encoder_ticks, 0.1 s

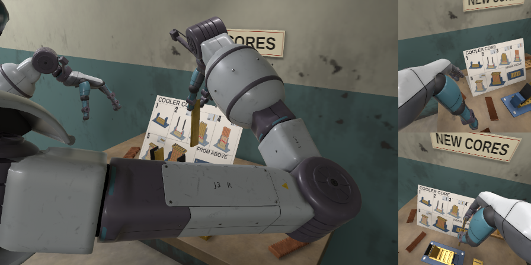R joints 98 41 -47 115 64 -92 71, 715 -70 333, -8 39 -92, 99 -4 -10, 20, tips 21 29 153, 23 84 155, 9 56 78. L joints 55 61 -6 119 73 -78 41, 663 334 254, 0 -42 -91, -100 1 0, 119, tips 21 14 152, 30 -130 154, 6 -130 154. Torso joints 415. Base. Camera -35 -603 612, 76 53 -38, 57 -82 -1
3166,2509,1514,3358,2780,1003,2860,20,21,29,153,23,84,155,9,56,78,2677,2745,1981,3407,2882,1160,2518,119,21,14,152,30,-130,154,6,-130,154,415,0,0,2048

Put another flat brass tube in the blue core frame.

3198,2459,1506,3381,2791,946,2927,5,22,41,150,25,71,151,9,56,78,2676,2745,1982,3407,2882,1161,2518,119,21,13,152,30,-130,154,6,-130,154,415,0,0,2048
